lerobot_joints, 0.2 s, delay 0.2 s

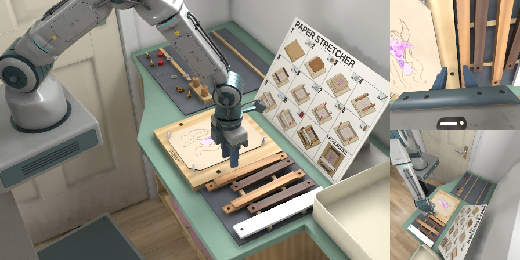R joints 49 46 3 102 -4 32 -35, 413 -376 65, -1 0 -100, -15 -99 0, 34. Torso joints 577. Base. Camera -226 -1227 1065, 41 65 -64, 81 -58 -7
{"j1.pos": 48.6, "j2.pos": 45.9, "j3.pos": 2.5, "j4.pos": 102.2, "j5.pos": -4.1, "j6.pos": 32.1, "j7.pos": -34.6, "grip.pos": 31, "t1.pos": 577.2, "forward.pos": 0.0, "left.pos": 0.0, "turn_left.pos": 0.0}

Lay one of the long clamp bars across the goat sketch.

{"j1.pos": 53.5, "j2.pos": 46.2, "j3.pos": 3.0, "j4.pos": 103.4, "j5.pos": -4.8, "j6.pos": 30.6, "j7.pos": -39.0, "grip.pos": 31, "t1.pos": 577.2, "forward.pos": 0.0, "left.pos": 0.0, "turn_left.pos": 0.0}
